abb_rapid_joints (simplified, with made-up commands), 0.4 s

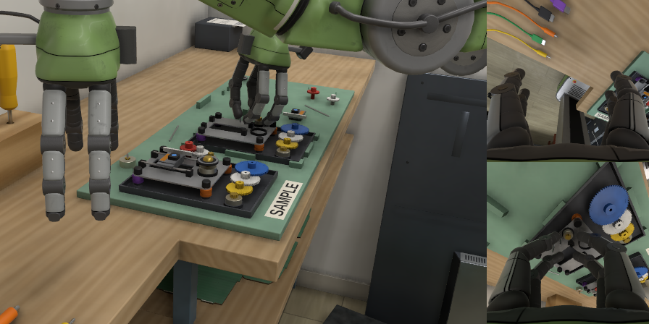R joints -14 -19 48 87 135 136 3, 447 -78 53, 11 14 -98, -79 61 0, 24, tips 18 -19 147, 18 21 147, -18 16 145, -18 -15 145. L joints 30 -18 84 49 115 154 -155, 434 404 143, 0 0 -100, 51 -86 0, 126, tips 18 74 147, 18 -74 147, -18 -74 147, -18 74 147. Torso joints 748. Base. Camera 120 814 374, 32 -86 -40, -92 -38 6
T_ROB_R: MoveAbsJ [-14.0,-19.1,47.5,86.6,135.4,136.0,2.8], v10, fine, tool0;
T_ROB_R: g_MoveTo 24.0;
T_ROB_R: Set_thumb [18.1,-19.0,146.7];
T_ROB_R: Set_index [18.4,21.1,146.6];
T_ROB_R: Set_middle [-18.4,15.8,145.1];
T_ROB_R: Set_ring [-18.4,-14.7,145.5];
T_ROB_L: MoveAbsJ [30.3,-17.9,83.9,49.0,115.0,153.9,-154.6], v10, fine, tool0;
T_ROB_L: g_MoveTo 126.1;
T_ROB_L: Set_thumb [18.4,74.0,146.6];
T_ROB_L: Set_index [18.4,-74.1,146.5];
T_ROB_L: Set_middle [-18.4,-74.1,146.5];
T_ROB_L: Set_ring [-18.4,74.1,146.5];
Set_torso [748.3];
Set_base [0.0,0.0,0.0];

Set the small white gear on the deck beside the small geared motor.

T_ROB_R: MoveAbsJ [-7.0,-26.0,57.5,85.9,127.6,145.6,-11.2], v150, fine, tool0;
T_ROB_R: g_MoveTo 30.5;
T_ROB_R: Set_thumb [18.1,-23.2,146.7];
T_ROB_R: Set_index [18.4,23.0,146.6];
T_ROB_R: Set_middle [-18.4,22.3,146.1];
T_ROB_R: Set_ring [-18.4,-22.4,146.5];
T_ROB_L: MoveAbsJ [30.3,-18.0,84.0,49.0,115.0,153.9,-154.6], v10, fine, tool0;
Set_base [0.1,0.1,0.0];
